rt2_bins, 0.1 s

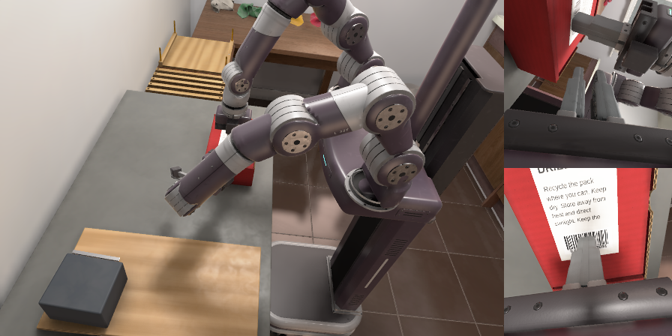R 403 -20 966, 0 0 -100, -100 0 0, 0. L 393 77 1012, -39 -89 -25, -3 -26 97, 14. Base. Camera 378 731 1636, -4 -71 -71, -99 -5 11

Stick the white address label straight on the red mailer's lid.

0 128 128 136 128 128 128 254 129 134 132 128 128 128 144 128 128 128
